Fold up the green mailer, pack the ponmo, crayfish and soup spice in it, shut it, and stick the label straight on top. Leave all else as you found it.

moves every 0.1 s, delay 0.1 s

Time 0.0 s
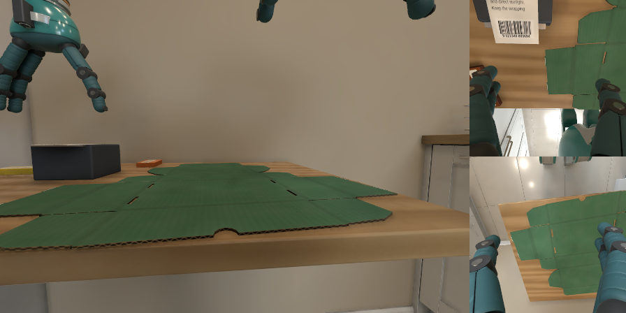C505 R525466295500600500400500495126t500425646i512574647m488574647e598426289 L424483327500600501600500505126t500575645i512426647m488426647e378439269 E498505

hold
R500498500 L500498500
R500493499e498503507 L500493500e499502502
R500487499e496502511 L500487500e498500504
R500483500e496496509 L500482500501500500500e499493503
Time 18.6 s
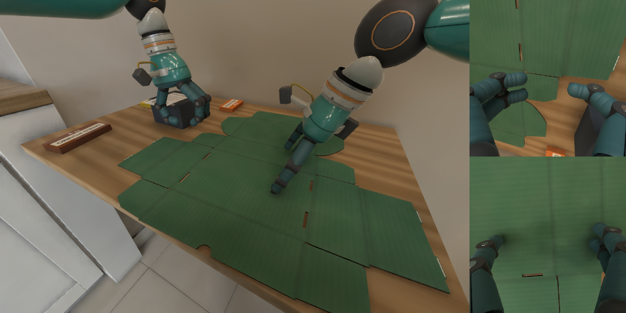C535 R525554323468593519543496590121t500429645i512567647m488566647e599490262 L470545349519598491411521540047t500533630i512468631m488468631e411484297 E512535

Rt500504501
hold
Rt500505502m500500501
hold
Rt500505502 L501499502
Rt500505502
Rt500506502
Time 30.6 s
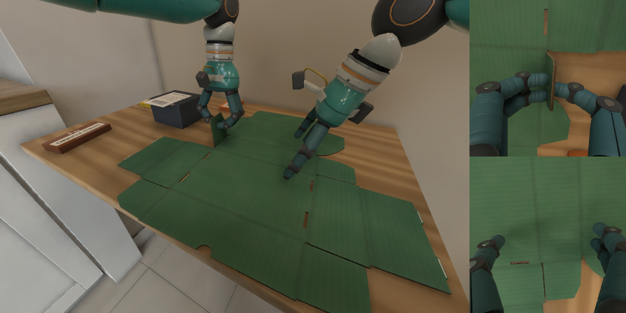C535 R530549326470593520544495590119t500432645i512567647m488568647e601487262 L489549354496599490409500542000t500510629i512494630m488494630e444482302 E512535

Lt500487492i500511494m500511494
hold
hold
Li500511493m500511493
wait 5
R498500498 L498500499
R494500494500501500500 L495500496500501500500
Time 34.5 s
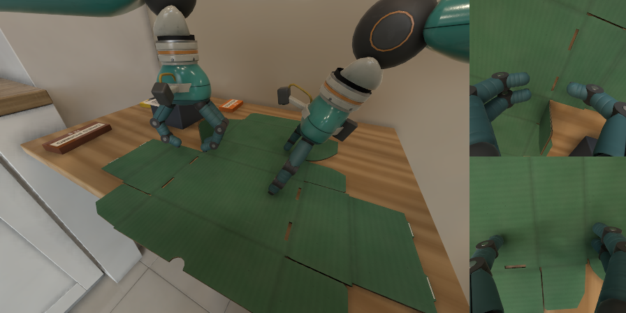C535 R524554322468593519545497589121t500430645i512567647m488569646e598490262 L479546323504600495400504505046t500533630i512469631m488470631e407484296 E512535

Rt500505502m500497501 L502498467503469496500
R499510499 L502498467503469496500
L501500467502468496500
L499502467502468495500
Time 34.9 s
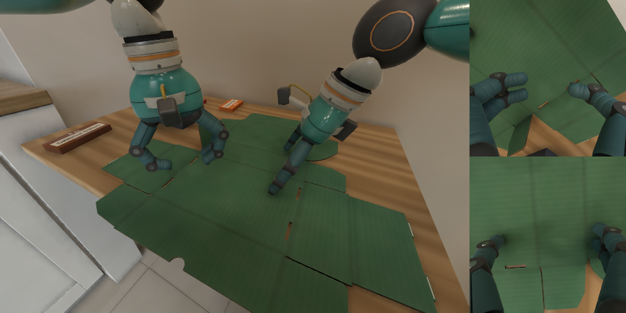C535 R524554322468593519545497589121t500430645i512567647m488569646e598490262 L480546309510599503407510465047t500533630i512469631m488468631e401486292 E512535

Rt500506501m500496501 L495507466503469495500
Rt500506502 L491514466504469496500
Rm500496502 L487521467505469497500
Rm500495502 L486525469506472496500
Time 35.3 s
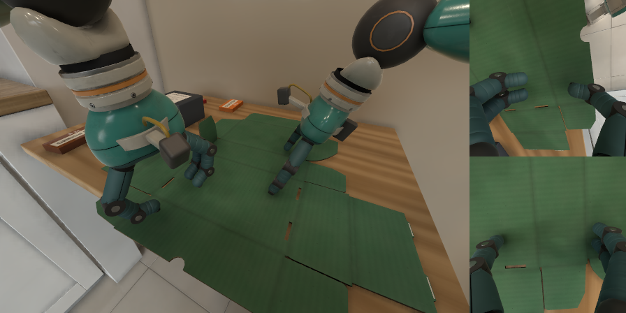C535 R524554322469593519545497589121t500430645i512567647m488569646e598490262 L478549295513598514434519428048t500533630i512469631m488468631e396494287 E512535

Rt500507502 L491528480509482493500
L496528492512492492500
L499517499509498495500
Rt500507502m500494502 L500505501
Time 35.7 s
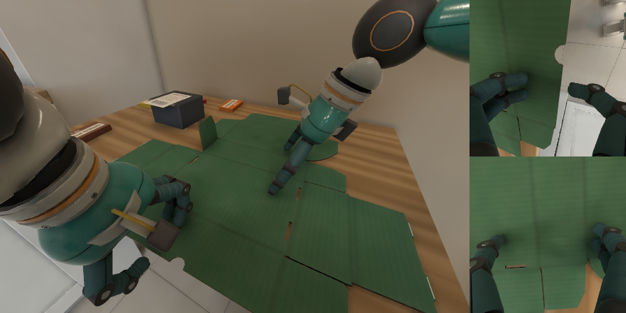C535 R524554322469593519545497589121t500430645i512567647m488569646e598489262 L474561285515594531459534416048t500533630i512469631m488468631e391506276 E512535

Rt500507502
hold
Rt500508502m500493501 L500501503
L501501512
L503500520
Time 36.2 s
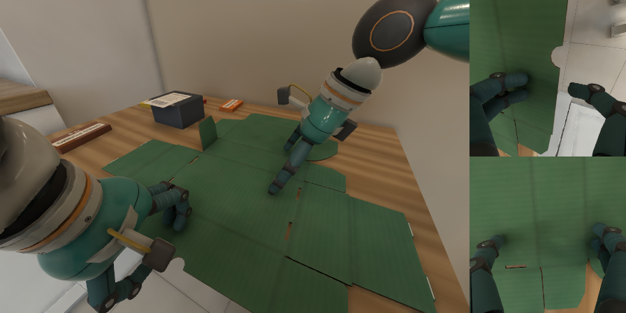C535 R524554322469593519545497589120t500430645i512567647m488569647e598490263 L474562286517593534459538417047t500533630i512469630m488468630e390507275 E512535

L503494518i500499501e503490510
Rt500508502 L502487512
Rm500494502 L503479510
Rt500509502 L504474511501499500500
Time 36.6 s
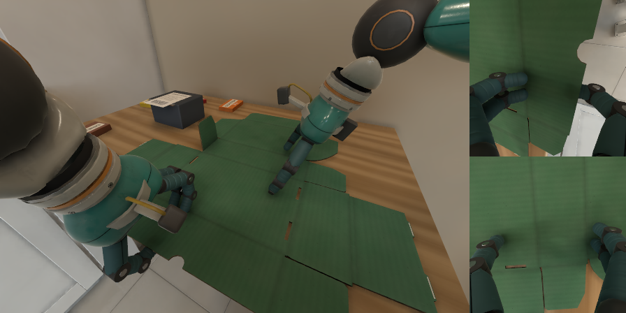C535 R524554322469593519545497589120t500431645i512567647m488568646e599489263 L475559292516593534459537417049t500534630i512468631m488468631e391503278 E512535

L507471515502500499500t500497499
Rt500508503m500494502 L510472520503500498500t500495498
L512475525505500498500
L514480528506500497500t500494498
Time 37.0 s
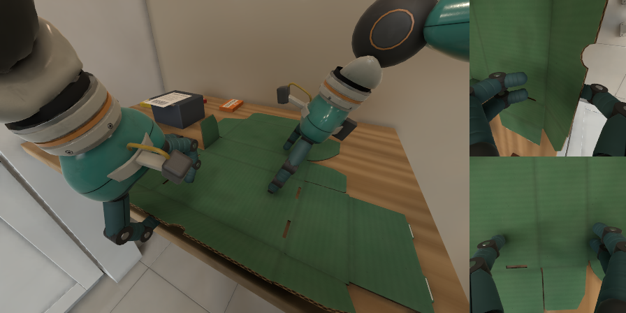C535 R524554322468593519546497589118t500432646i512567647m488566647e599489263 L478547299518591537460541418051t500536631i512468631m488468631e394497284 E512535

L516488530506500497500t500494498
Rm500496502 L517496531505500497500t500493498e511498508
L515506528504500498500i500500499e510501505
Rt500505501 L512515523t500493498e509506502
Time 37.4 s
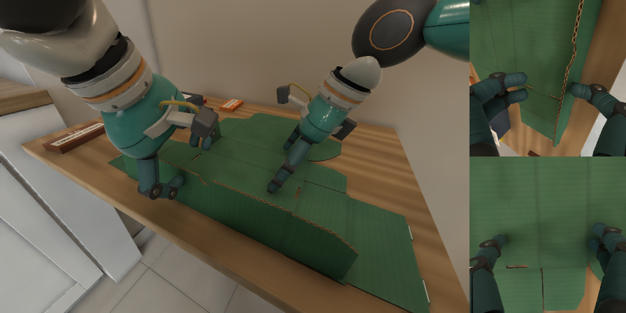C535 R523554322468593520546497589116t500433646i512567647m488566647e599490263 L483543310521588543461548421050t500535630i512468631m488468631e397496286 E512535

Rm500497501 L507517515t500494498
Rm500497500 L504515508
Rt500504501 L502510505
Rm500498500 Lt500499502
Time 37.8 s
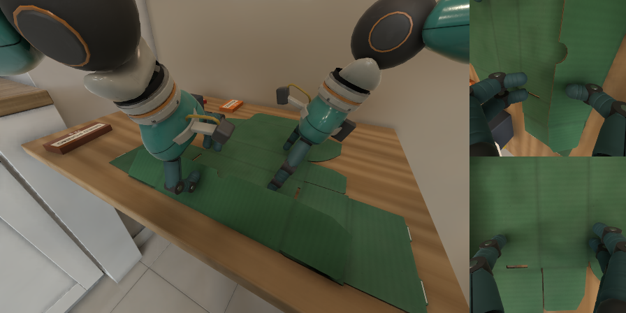C535 R523554322469593520546497589116t500433646i512567647m488566648e598490263 L486548315521587545462549422044t500529626i512468630m488468631e399499286 E512535

Rt500503501 Lt500501503
Lt500502504
Rt500502501 L501505505t500503505
Rm500498500 Lt500503506
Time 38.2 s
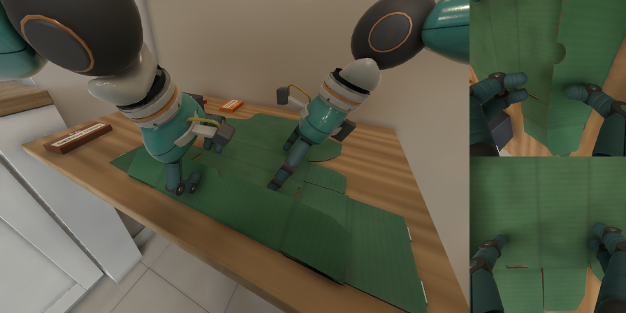C535 R523554322468593520546497589116t500434646i512567647m488566647e598490263 L486549316522587544462549422044t500529626i512468630m488468631e399499286 E512535

Rt500501500 Lt500504506
Rm500499500 Lt500505506
Rt500501500 L501506504
Rt500500501 Lt500505506
Rt500500501m500500501 L501507504
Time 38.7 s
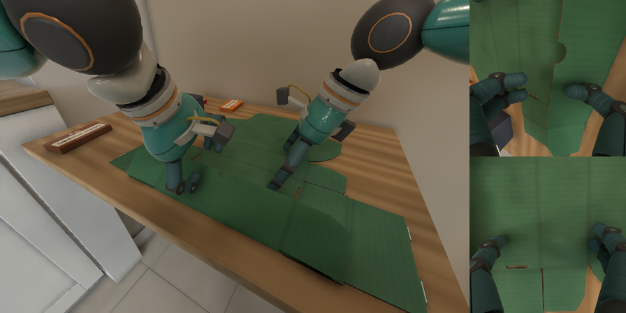C535 R523554323468593520546497589117t500433645i512567647m488566646e598490263 L486549316522587544462549422044t500529627i512468630m488468631e399499286 E512535

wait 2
Rt500499500m500501500
Lt500506506
Rt500498500
L501508504
Rm500502499
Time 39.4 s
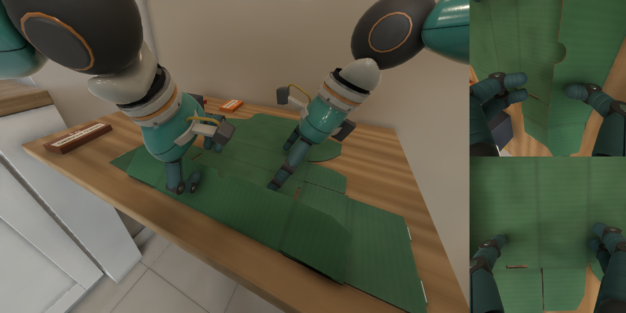C535 R523554323468593520546497589117t500433646i512567647m488566647e598490263 L486549316522587544462549422044t500529627i512468630m488468631e399499286 E512535

Rt500498499 L501508504
Lt500507507
Rt500498499
Rt500497500m500501500
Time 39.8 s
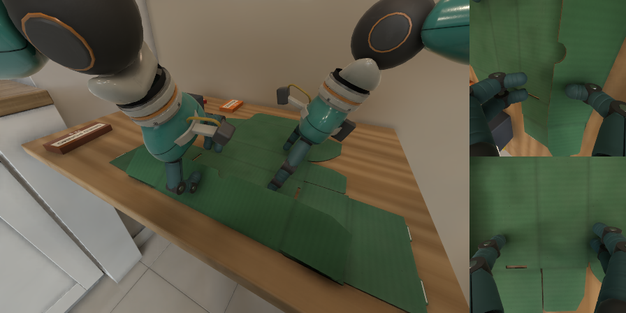C535 R523554323468593520546497589118t500433645i512567647m488567646e598490263 L486549316522587544462549422044t500529627i512468630m488468631e399499286 E512535

L501509504
Lt500508507
hold
Rm500499500
Rt500497499
Lt500509507
hold
L501510504
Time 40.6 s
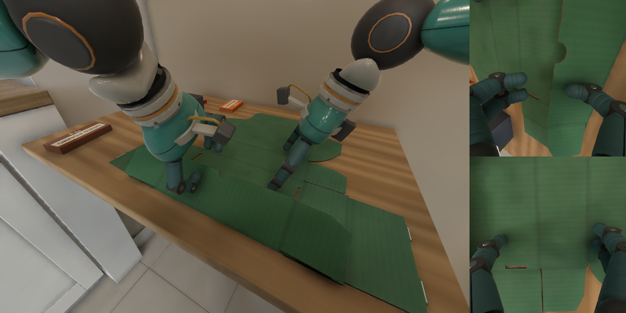C535 R524554323468593520546497589119t500432645i512567647m488568646e598490263 L486549316522587544462549422044t500530627i512468630m488468631e399499286 E512535

Rt500497500m500499501 Lt500510507
hold
hold
Rt500496499m500498500 L499495497495502503500
L495481490489505506500t500510508
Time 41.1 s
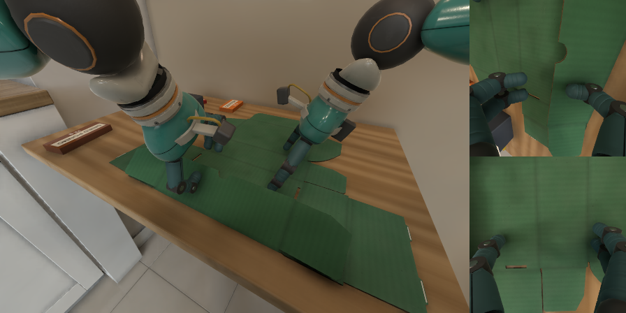C535 R524554323468593520546497589119t500432646i512567647m488568647e598490263 L486548315521588543461548421045t500531628i512468630m488468631e400497287 E512535

L488477481486504508500
L481481475485502509500
L477484479486502509500t500498498
Rt500498500 L474487489487505509500t500494495
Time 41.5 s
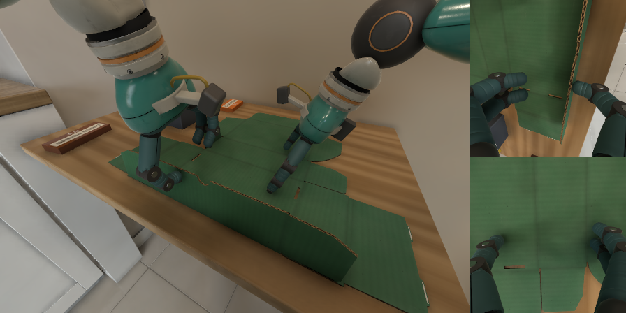C535 R524554323468593520546497588120t500430645i512567647m488567646e598490262 L481540307514596525453529416055t500540635i512468630m488468631e399490290 E512535

Rm500500501 L471494498489512508500t500494496
Rt500499500 L468501504492519506500t500496497
L466506507494523505500
L467508509495524505500t500499499
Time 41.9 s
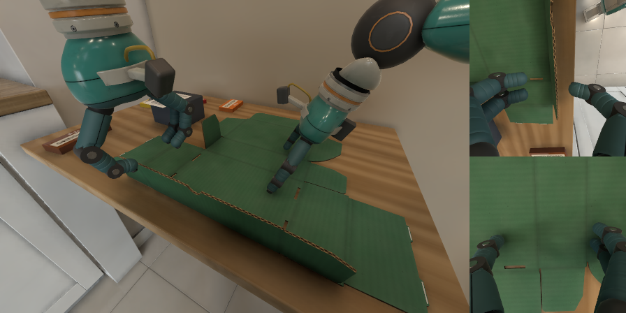C535 R524554323468593520546497589119t500431646i512567647m488567647e598490262 L467537305505600507434508426048t500534630i512468630m488468631e390482286 E512535

L472514509496522504500
L479523509496519503500
L489536508498515502500
Rm500500499 L499542507500510501500
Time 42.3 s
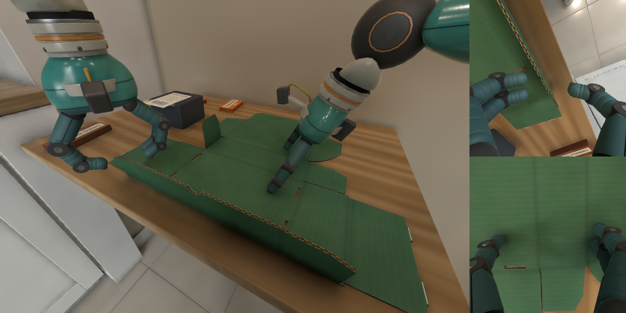C535 R524554323468593520546497589119t500431646i512567647m488567647e598490262 L455545309500600500414500450048t500533630i512468630m488468631e386483283 E512535

Rt500499499 L501529504500505500500
L501510502500502500500
hold
hold
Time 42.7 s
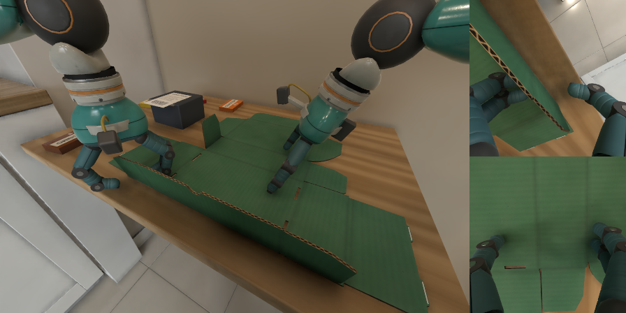C535 R524554323468593520546497589120t500431645i512567647m488567646e598490262 L456555310500600500410500456048t500533630i512468630m488468631e387487282 E512535

Rt500500501 L503500514
Rm500500501 L506501527500501500500
L511503528500505500500
L515504521500511500500
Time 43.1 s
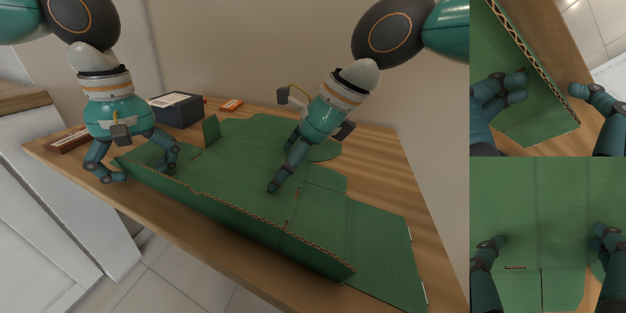C535 R523554323468593520546497589119t500431645i512567647m488568646e598490262 L457555316500600500410500457048t500533630i512468630m488468631e390487285 E512535

L517504516500516500500e518501512
L518505512501518500500e518500512
Rm500499500 L519505506501518500500
L518504501500518500500
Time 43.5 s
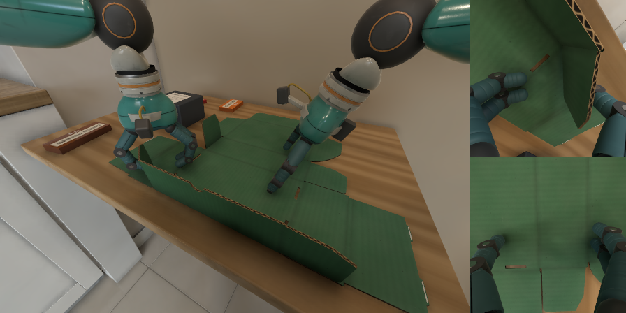C535 R523554323468593520546497589119t500432645i512567647m488568647e598490262 L464556324500600500403500477048t500534630i512468630m488468631e398488290 E512535

L517503498500519500500t500499499
L518503496499519500500
L519501492497518500500
L519499488496517501500t500499500
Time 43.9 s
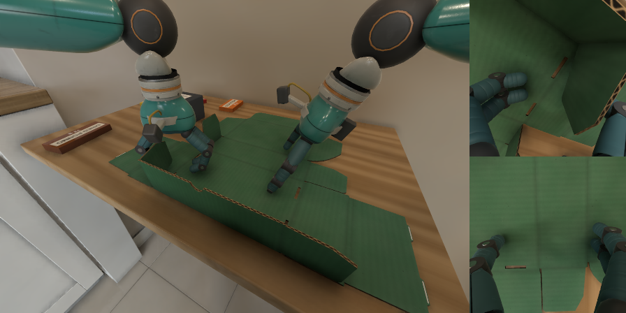C535 R524554323468593520546497589119t500431645i512567647m488568647e598490262 L472558323500600500400500506048t500533629i512468630m488468631e405489293 E512535

L518498484495516502500
L518498481493514503500t500498500
L516499477492509504500
L513500473492503505500
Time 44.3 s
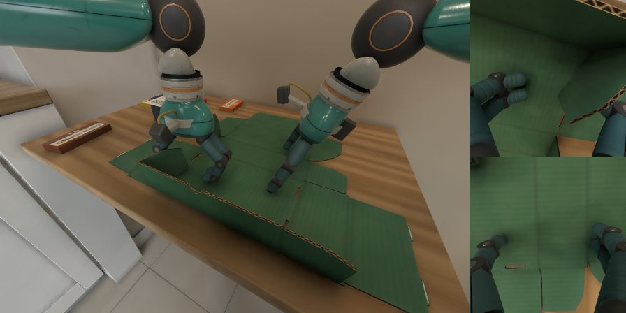C535 R524554323468593520546497589119t500431645i512567647m488568647e598490262 L480557316496600492404498530048t500533629i512468630m488468631e412490296 E512535

Rt500500501 L506501471493496505500
L501501475496492503500
L496495493501497500500
L493487512505505497500
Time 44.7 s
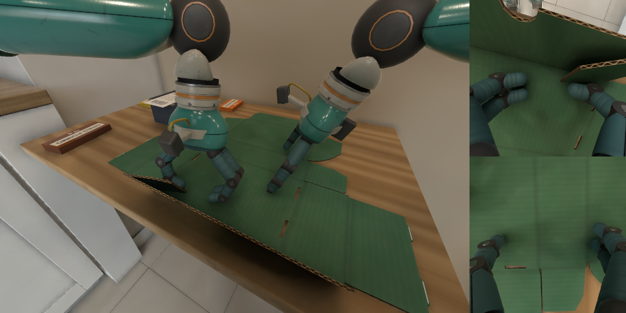C535 R523554323468593520546497589119t500431646i512567647m488567647e598490262 L483557304490598483404496527047t500532629i512468630m488468631e417492297 E512535

L491483520507507495500t500501500
Rm500499501 L487482520507505495500t500501501
L482480519508501495500
L480480516508498495500t500501500
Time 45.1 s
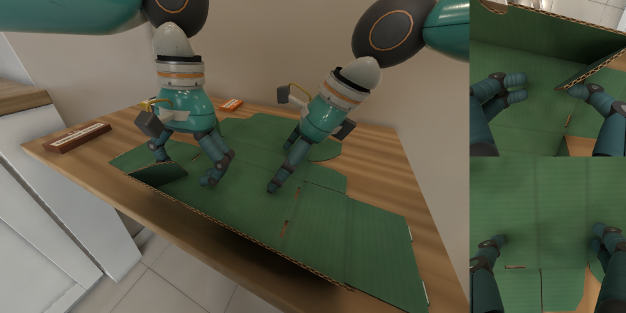C535 R523554323468593520546497589119t500431646i512567647m488568647e598490262 L479550311495600493406498534047t500532629i512468630m488468631e410487296 E512535

Rt500500499m500499500 L486488509
hold
L500500501500500500500
hold
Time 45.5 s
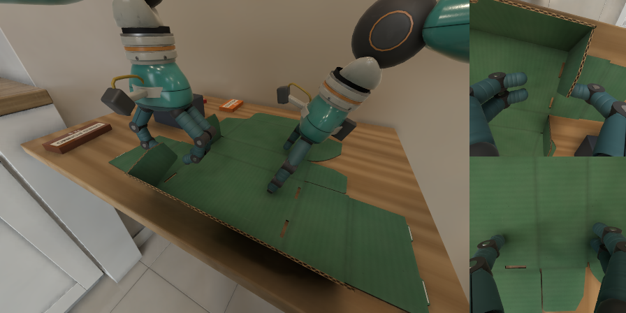C535 R523554323468593520546497589119t500431645i512567647m488568647e598490262 L473544315500600500405500532048t500533630i512468630m488468631e402483294 E512535

R501508497t500505501i500496500m500495500 L501499501500499500500t500502503i500496506m500495506
R501497497t500513501i500488500m500488500 L506492502499493498500t500506510i500491515m500491515
R501484497501499498500i500488500m500487500 L511484503497486496500t500518515i500484514m500484514
R500474497501498498500t500509500i500488500m500488500 L513482506496481496500t500525512i500475509m500476509
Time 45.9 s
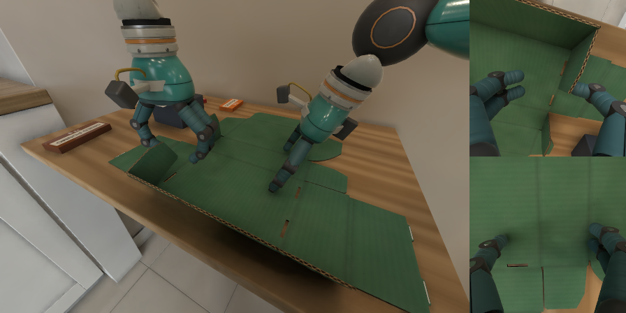C535 R524551322470593520546496589100t500441646i512557647m488558646e599488262 L476540316503600498402504522066t500541639i512458643m488457644e403482294 E512535

R499473492500496497500t500505500i500488500m500488500 L514485511495479495500t500525506i500476503m500476503
R498477486499494495500t500504500i500488498m500487499 L514490517493476494500t500518501i500483501
R497479482499491494500t500505500i500488493m500487494 L515493522492474494500i500491500m500491500e511499505
R496481480498490494500t500507500i500487487m500487488 L516495525492473494500
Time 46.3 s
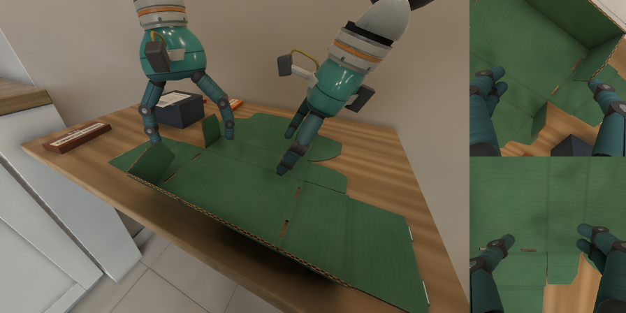C535 R523540316474595517537494593079t500447646i512542644m488543645e600481264 L483535323514599491402512485116t500567645i512434646m488434647e407481296 E512535

R497482479498490494500t500509499i500489487m500489486 L515496525492473494500i500499500
R497482479498490494500t500510495i500496493m500496493 L515497524492474493500
R496484478497490494500t500510491i500498496m500498495 L515497523492474493500
R495488477497491494500t500510488e496486504 L512500520493477495500
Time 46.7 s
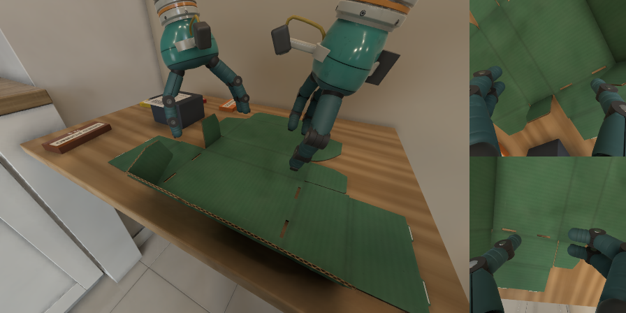C535 R522532308480597512524493597059t500457643i512533633m488533633e600476265 L489533332526596488415517450119t500568645i512432646m488432647e411483298 E512535

R495493476498492495500t500504493e496489504 L509503516494481497500
R495499475498494495500t500502495 L505507510496485498500
R494506474498495496500t500502496 L502511505497489499500
R492508473498495497500t500505497i500499499m500498499 L500511503497492500500
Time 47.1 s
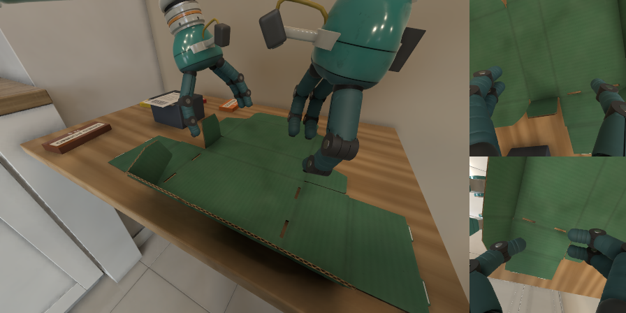C535 R520530297487599507512494599051t500464633i512531631m488532631e598472267 L492535338534593488433515428119t500568645i512432646m488432647e415485298 E512535

R493510472498496496500t500508500i500494498m500494498 L500513502497493501500
R493510472498496496500t500501499i500501500m500500501 L499514501498493501500
R493510473498496497500m500502501 L499513501498493501500
R493511473498497497500i500503501 L499513501497492501500
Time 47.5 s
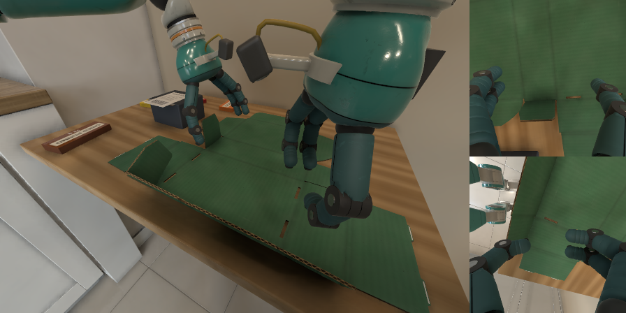C535 R517534284492600504505496600043t500470631i512530630m488529630e596474268 L492540339534593488441511420119t500568645i512432646m488432647e415487298 E512535

R492510472498496496500 L500513501497492501500
R493510472498496496500 L499513501498493501500
R493511475498496497500 L499513501498494501500
R496515482498496497500 L499514501498495501500
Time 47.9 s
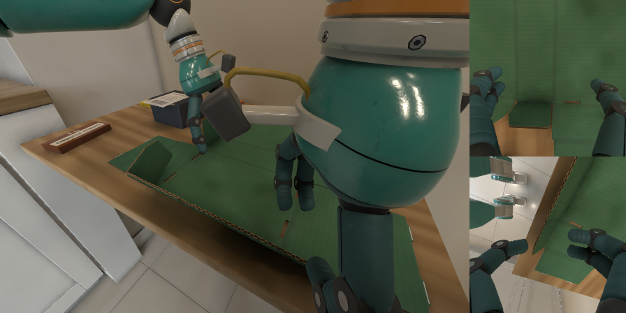C535 R514539272498600502500498600047t500468630i512531631m488532631e591477270 L492545340534593488450507413119t500568645i512432646m488432647e416490297 E512535

R500518490499496498500e495507501 L500515501498496501500
R503523500499496499500 L500516501
R506526507499496500500 L501517500
R506528510500495500500 L500518500
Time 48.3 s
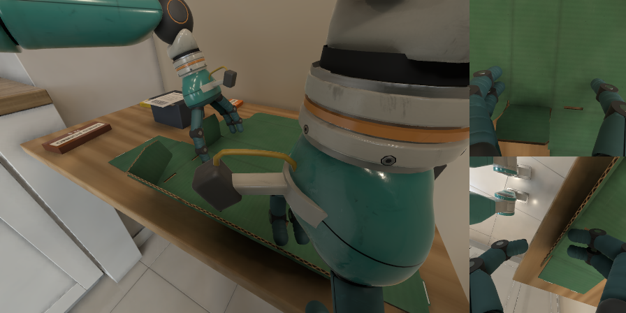C535 R515549270500600500492500600047t500468630i512532631m488532631e590482270 L492553340534593487454504411119t500568645i512432646m488432647e418494296 E512535

R506526511500495500500 L500517500
R504516506 L500512499
L499511498501500500500
R500501500 Lt500497502
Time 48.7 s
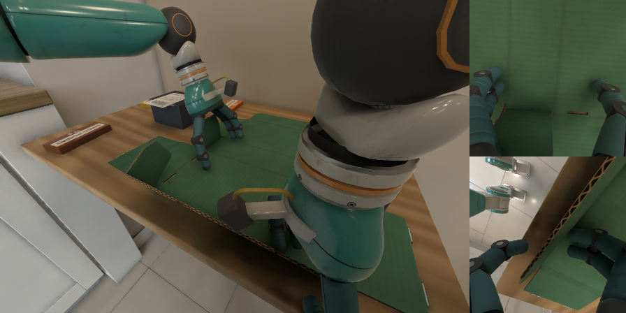C535 R517556273500600500488500599048t500468630i512533631m488532631e591486268 L492555340534593486454504411121t500570644i512432646m488432647e419495296 E512535

Lm500501500
R501499502i500498500
R509496510500500500500
R516492520i500498500 Lt500496502
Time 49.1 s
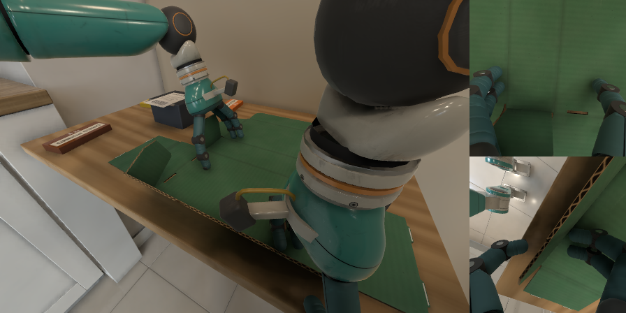C535 R517556273500600499488500599048t500468630i512532631m488532631e591486268 L492555341533593486454503411121t500570645i512432646m488432646e420495296 E512535

R516493525500496500500
R511498525500490500500i500501500
R505502524500486500500i500501500 Lt500495501m500502500
R500503523501483500500
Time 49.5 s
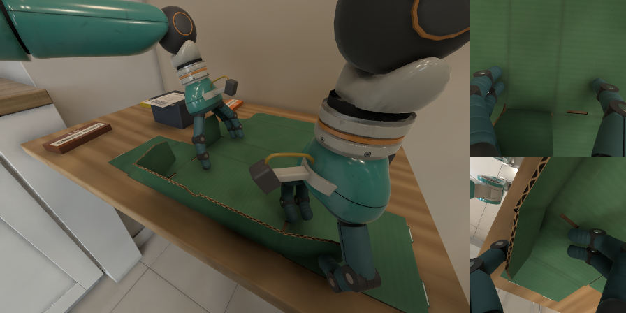C535 R523555284500600500479500598048t500467630i512532631m488532631e595482267 L492555341533593486454503411121t500570645i512432646m488432646e420494297 E512535

R495503520501481500500 Lm500503501
R491503517500481500500 Lt500495502
R489503515500482500500e485496508
R487502514500482500500 Lt500494502
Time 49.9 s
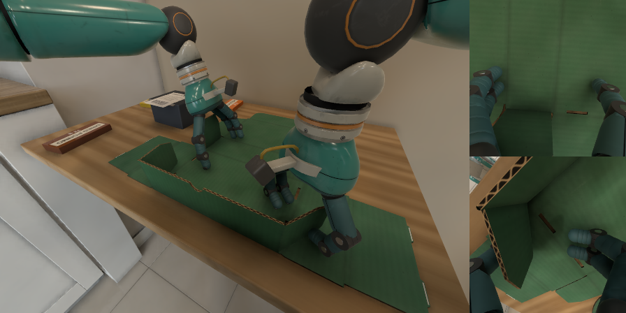C535 R520556291500600500452500588048t500467630i512532631m488532631e591481270 L492555340533593486454503411121t500570645i512432646m488431646e420495297 E512535

R483500513498481502500 Lt500494502
R480499510496482503500 Lm500504501
R476498508495484504500 Lt500494502m500504502
R473498506494486505500t500501499 Lt500493502
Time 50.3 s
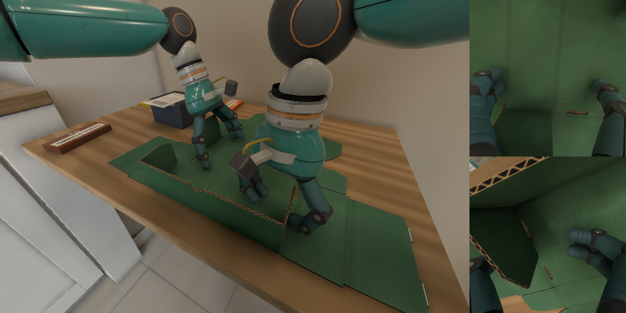C535 R513556296497600496430501572048t500467630i512532631m488532631e584481273 L492555340533593486454503411121t500570645i512432646m488431646e420495296 E512535

R471498502493491505500 Lm500505502
R470499498492497505500
R472500492493504503500
R478501489496508501500
